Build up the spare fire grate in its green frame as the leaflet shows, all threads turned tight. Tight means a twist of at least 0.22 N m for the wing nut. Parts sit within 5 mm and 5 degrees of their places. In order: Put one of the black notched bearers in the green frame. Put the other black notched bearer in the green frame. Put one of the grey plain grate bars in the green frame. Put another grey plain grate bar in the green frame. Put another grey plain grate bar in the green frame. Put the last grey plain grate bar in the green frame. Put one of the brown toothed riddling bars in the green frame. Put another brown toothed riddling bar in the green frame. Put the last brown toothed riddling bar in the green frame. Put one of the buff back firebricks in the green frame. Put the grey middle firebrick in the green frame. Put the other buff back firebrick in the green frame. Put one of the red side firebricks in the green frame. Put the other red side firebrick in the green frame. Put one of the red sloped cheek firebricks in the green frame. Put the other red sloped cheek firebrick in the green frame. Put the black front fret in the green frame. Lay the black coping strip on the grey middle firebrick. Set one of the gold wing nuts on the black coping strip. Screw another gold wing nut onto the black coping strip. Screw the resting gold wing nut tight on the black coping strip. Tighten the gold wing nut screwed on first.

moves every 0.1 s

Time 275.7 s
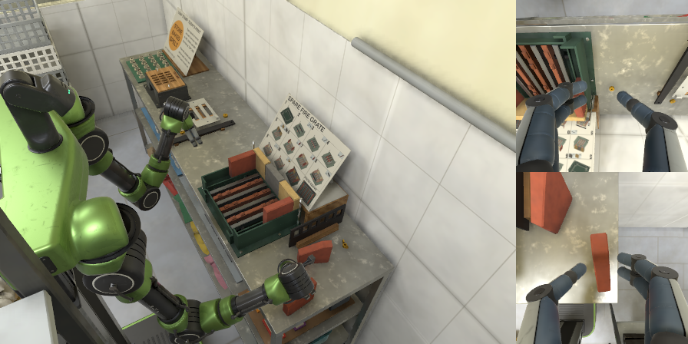C545 R537778400536591519556495417044t500469646i512530647m488530647e450764362 L434751550527596511461500592043t500530645i512471646m488471646e391762482

hold
hold
hold
hold
R499504499
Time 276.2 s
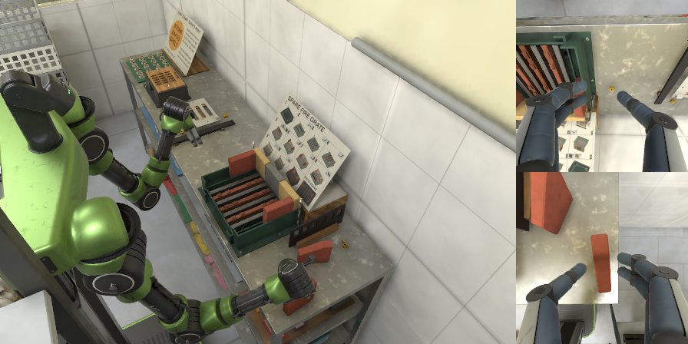C545 R537778401536591519556495417044t500469646i512530647m488530647e450764363 L434751550527596511461500592043t500530645i512471646m488471646e391762482

R499510499
R499519499
R499525499500500499500
R499528499
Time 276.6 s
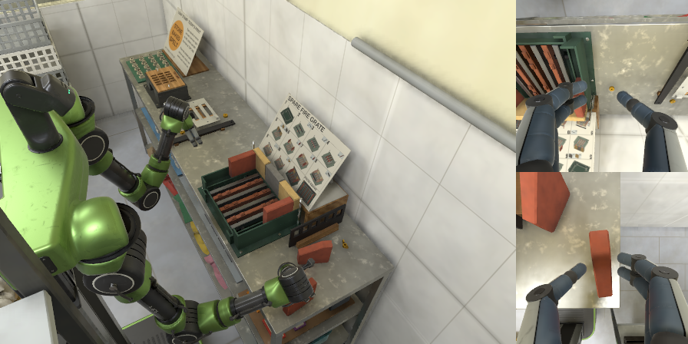C545 R537785401537591519556494417044t500469646i512530647m488530647e448765362 L434751550527596511461500592043t500530645i512471646m488471646e391762482

R499527499t500504500i500496500m500497500
R500521500t500504499i500497499m500496499
R499514500t500503500i500497500m500497500
R499507500t500504499i500496499m500495499
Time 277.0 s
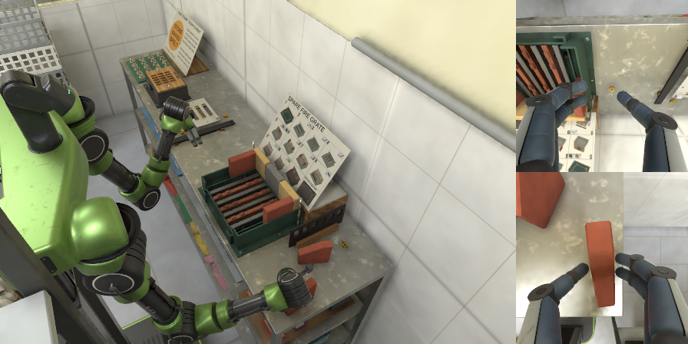C545 R537792401537591519556494417038t500472645i512527646m488527647e445766362 L434751550527596511461500592043t500530645i512471646m488471646e391762482

Rt500499500i500501500m500499500
Rt500500501i500500501
Rt500503500i500497500m500496500
Rt500504500i500495500m500495500
Rt500505500i500494500
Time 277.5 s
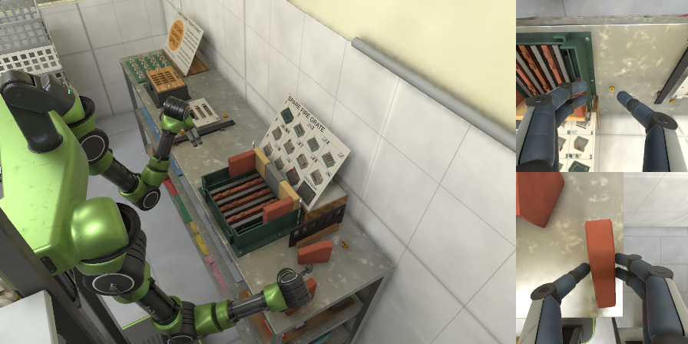C545 R537793401537591519556494417031t500475645i512524647m488523647e444766362 L434751550527596511461500592043t500530645i512471646m488471646e391762482

Rt500504500i500495500m500501500
Rt500504500i500495500m500501500
Rt500501500i500499500m500498500
Rt500508497i500493497m500491498
Rt500516494i500486495m500485496
Rt500522491i500481493m500482494
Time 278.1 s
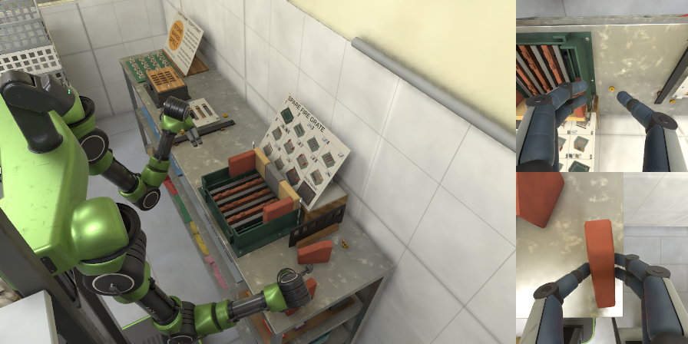C545 R537793401537591519556494417025t500479645i512521646m488521647e444766362 L434751550527596511461500592043t500530645i512471646m488471646e391762482

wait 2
R499495499m500482494
R499489499
R499478500
R498467502
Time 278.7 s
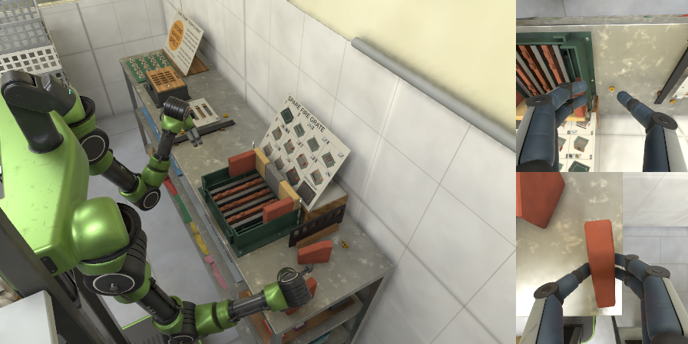C545 R537790401537591518556494417024t500480645i512521646m488521647e445766362 L434751550527596511461500592043t500530645i512471646m488471646e391762482

R494458506
R491455511500501500500
R487454517501502499500
R483456523501502499500
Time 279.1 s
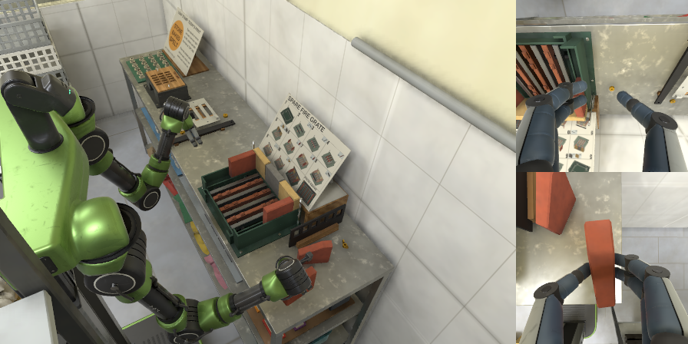C545 R535777404537591518555494417024t500480645i512521646m488521647e448765363 L434751549527596511461500592043t500530645i512471646m488471646e391762482

R478456531502502499500
R473456539502502499500
R468458548501502500500
R464460554
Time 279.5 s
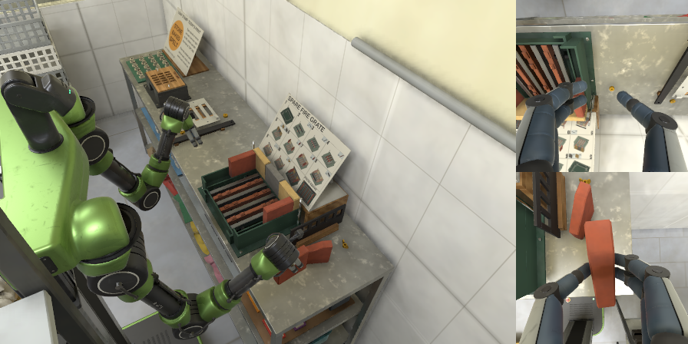C545 R527762416539590518553495415024t500480645i512521646m488521647e450764368 L434751549527596511461500592043t500530645i512471646m488471646e391762482

R461464559500501501500
R460467561499501501500
R458472562499502501500
R457475563
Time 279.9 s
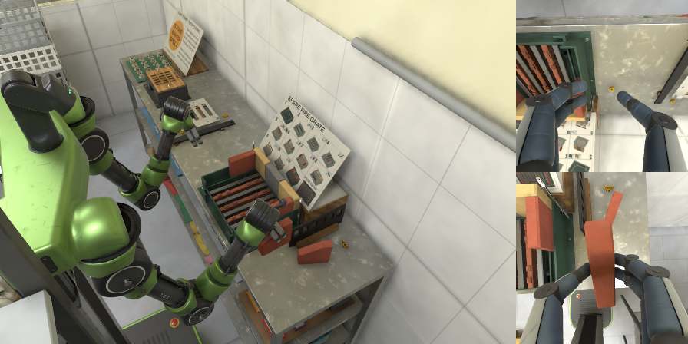C545 R514752437538591516551494414024t500480645i512521646m488521647e452762378 L434751550527596511461500592043t500530645i512471646m488471646e391762482

R457480563500502500500
R457484562500503500500
R461490556501504500500
R467496548501503500500
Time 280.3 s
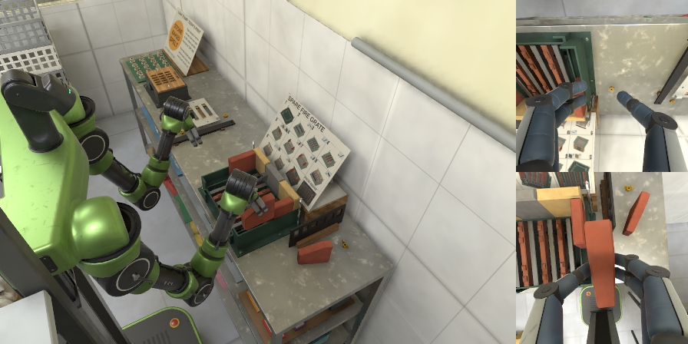C545 R499746459539591514548493412024t500479645i512521646m488521647e450758390 L434751550527596511461500592043t500530645i512471646m488471646e391762482

R478504531
R488508515
R496507503
R499503498
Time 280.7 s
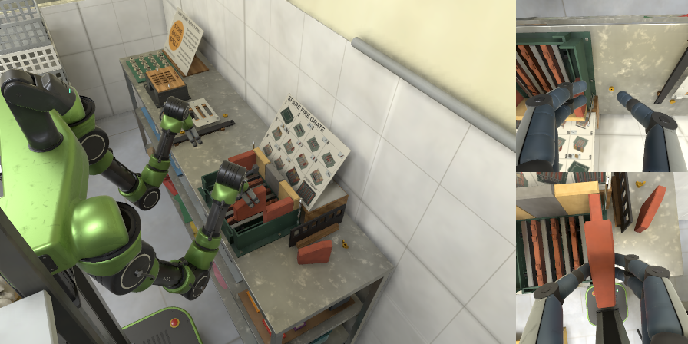C545 R494749467539591514547494412024t500479645i512521646m488521647e447758393 L434751550527596511461500592043t500530645i512471646m488471646e391762481

hold
hold
hold
R500499499500501500500
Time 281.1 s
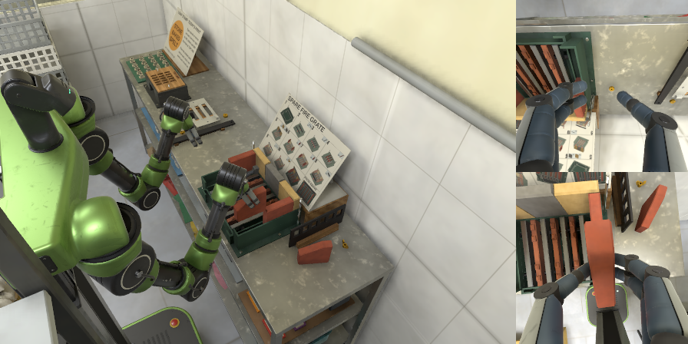C545 R494750467539591514547494412024t500479645i512521646m488521647e447759393 L434751550527596511461500592043t500530645i512471646m488471646e391762482

R500500499500501501500
R500503499
R500506498
R500512498
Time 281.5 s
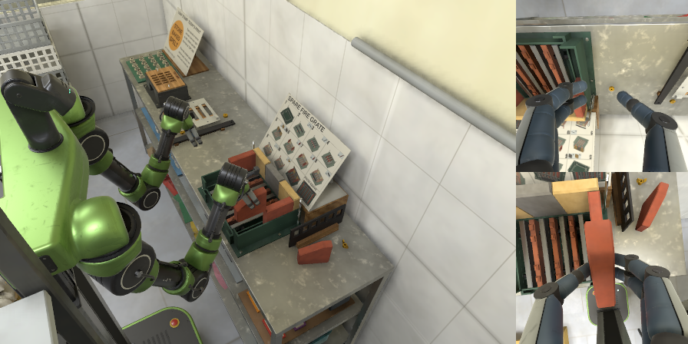C545 R494751467538592514546494411024t500479645i512521646m488521647e446759392 L434751550527596511461500592043t500530645i512471646m488471646e391762482

R499516498
R499519498
R499520498
R499521498
